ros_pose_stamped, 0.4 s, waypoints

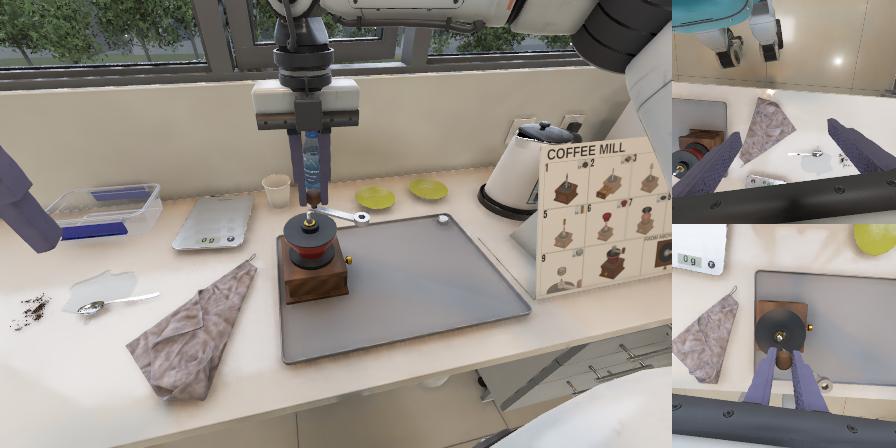R 493 -150 224, -1 0 -100, -30 -95 0, 23. L 380 179 331, 0 0 -100, 0 100 0, 128. Base. Camera 148 -35 466, 70 -31 -64, -41 -91 0
right_pose: {position: {x: 0.4933, y: -0.1496, z: 0.2240}, orientation: {x: -0.988, y: 0.153, z: 0.005, w: 0.000}}
right_gripper: {position: 0.0228}
left_pose: {position: {x: 0.3804, y: 0.1793, z: 0.3312}, orientation: {x: 0.000, y: 1.000, z: 0.000, w: 0.000}}
left_gripper: {position: 0.1280}
base: {forward: 0.0000, left: 0.0000, turn_left: 0.000}

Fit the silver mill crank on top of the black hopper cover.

right_pose: {position: {x: 0.5557, y: -0.1575, z: 0.2253}, orientation: {x: -0.903, y: 0.430, z: 0.000, w: 0.000}}
right_gripper: {position: 0.0000}
left_pose: {position: {x: 0.3804, y: 0.1791, z: 0.3312}, orientation: {x: 0.000, y: 1.000, z: 0.000, w: 0.000}}
base: {forward: -0.0001, left: 0.0000, turn_left: 0.000}
